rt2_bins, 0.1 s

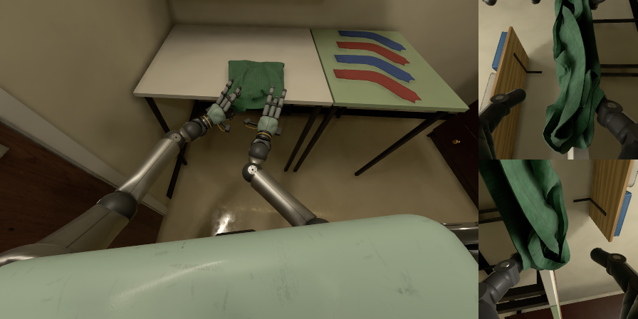R 662 -217 765, 90 -43 12, -13 2 99, 71, tips 0 -45 145, 23 102 130, 0 44 146, -23 98 134. L 699 -64 768, 53 -84 8, 12 -2 -99, 72, tips 0 46 145, 23 -100 131, 0 -44 146, -23 -103 129. Base. Head -6 59. Camera 122 -7 1258, 51 -6 -86, -11 -99 0

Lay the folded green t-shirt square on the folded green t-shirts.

0 128 128 128 128 129 128 112 128 128 128 128 128 128 128 128 128 128 128 127 128 128 129 128 129 128 112 128 127 128 128 126 127 128 128 128 128 128 128 128 128 128 128 128
